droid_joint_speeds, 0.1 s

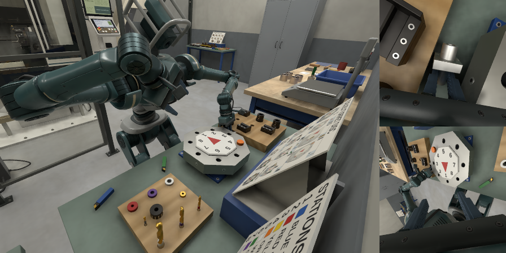R joints 123 72 -96 105 -35 85 -140, 370 -222 1145, -6 71 -70, 1 -70 -71, 62. L joints 71 57 -90 131 54 -77 79, 392 187 820, 32 -5 -95, 3 -100 6, 19. Torso joints 335. Base. Camera 687 -593 1350, -51 69 -51, 79 61 4

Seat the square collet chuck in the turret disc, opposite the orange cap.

[0.00, 0.01, 0.00, 0.01, 0.00, 0.00, 0.00, 0.43, 0.15, 0.03, 0.13, 0.09, 0.23, -0.15, -0.02, 1.00, 0.000, 0.000, 0.000, 0.00]
